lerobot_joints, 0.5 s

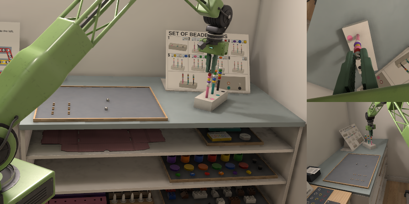R joints 20 46 73 0 61 168, 952 -326 154, 0 0 -100, 13 99 0, 12. Torso joints 547. Base. Camera -543 -702 579, 86 36 -35, 41 -91 8
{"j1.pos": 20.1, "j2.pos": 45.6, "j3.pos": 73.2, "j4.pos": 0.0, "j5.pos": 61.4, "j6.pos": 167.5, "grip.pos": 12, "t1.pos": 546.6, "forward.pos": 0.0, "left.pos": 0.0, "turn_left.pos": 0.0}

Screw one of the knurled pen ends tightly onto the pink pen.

{"j1.pos": 20.1, "j2.pos": 45.4, "j3.pos": 73.3, "j4.pos": 0.0, "j5.pos": 61.0, "j6.pos": 163.7, "grip.pos": 26, "t1.pos": 546.6, "forward.pos": 0.0, "left.pos": 0.0, "turn_left.pos": 0.0}
